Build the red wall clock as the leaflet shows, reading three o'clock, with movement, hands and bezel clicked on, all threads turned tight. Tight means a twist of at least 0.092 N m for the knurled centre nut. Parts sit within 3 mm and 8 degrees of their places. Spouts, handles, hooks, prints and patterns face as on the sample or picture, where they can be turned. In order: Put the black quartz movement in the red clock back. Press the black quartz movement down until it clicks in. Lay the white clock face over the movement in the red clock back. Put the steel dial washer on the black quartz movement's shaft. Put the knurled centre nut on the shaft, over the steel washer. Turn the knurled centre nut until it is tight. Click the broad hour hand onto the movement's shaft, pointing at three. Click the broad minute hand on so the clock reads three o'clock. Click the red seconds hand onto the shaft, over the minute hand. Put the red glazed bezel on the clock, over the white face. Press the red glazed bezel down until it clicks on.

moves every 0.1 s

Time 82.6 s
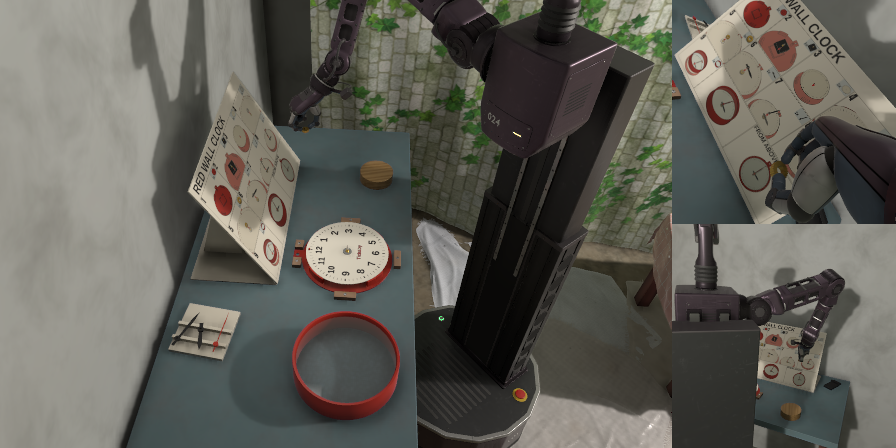C545 R485726553500600499406500465008t515524591i515551593m505538553r492536547l482535543e529622579

B544551500
Ri502492495 B545552500
B545553500
B545552501
B543550501
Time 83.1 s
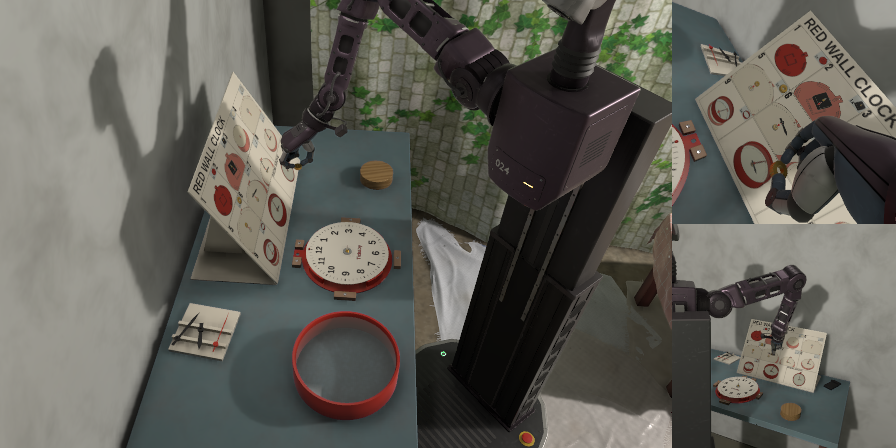C545 R483726519500600500406500465008t515524591i515551592m505538553r492536547l482535543e526622542

B541547500
B538543498
B534541498
B528536501
B521532501
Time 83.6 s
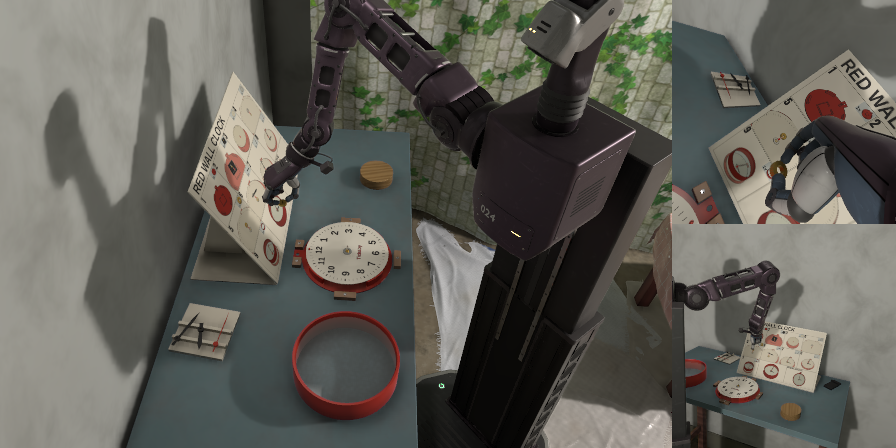C545 R476727484501600500406501465008t515524591i516551592m505538553r492536547l482535543e524619512

B516526499
B511516499
R494506519500500499500 B504505500
R483509513
hold
